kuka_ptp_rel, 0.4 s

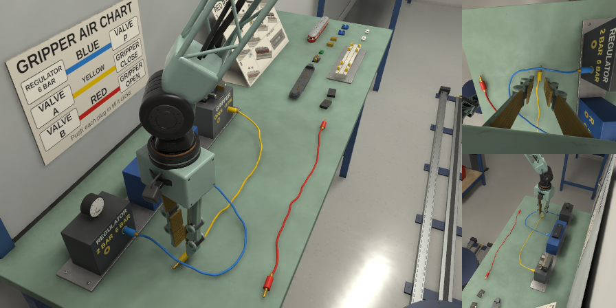R joints 26 49 98 -1 33 -52, 762 -351 61, 0 0 -100, 46 -89 0, 30. Torso joints 227. Base. Camera 916 181 750, -34 -69 -64, -90 44 0

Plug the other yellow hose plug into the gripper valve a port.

PTP_REL {A1 0.00, A2 0.37, A3 0.00, A4 -0.01, A5 -0.37, A6 0.01}
